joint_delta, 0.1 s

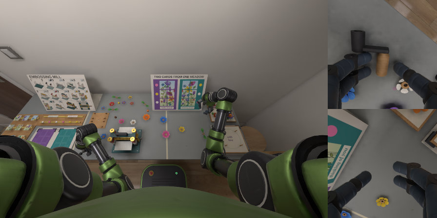R joints 16 10 115 32 -98 137, 526 -284 132, 0 0 -100, -76 -65 0, 31, tips 0 -25 145, 12 24 147, -12 23 146. L joints 39 -11 118 -40 -98 -108, 282 473 18, 0 0 -100, -50 87 0, 31, tips 0 25 145, 12 -24 146, -12 -24 146. Torso joints 609. Base. Head 0 57. Camera 102 0 801, 54 0 -84, 0 -100 0

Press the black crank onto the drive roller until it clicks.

Rt500500500i500501500m500501500 L500499498500503502499t500499500i500502500m500501500 B500500500
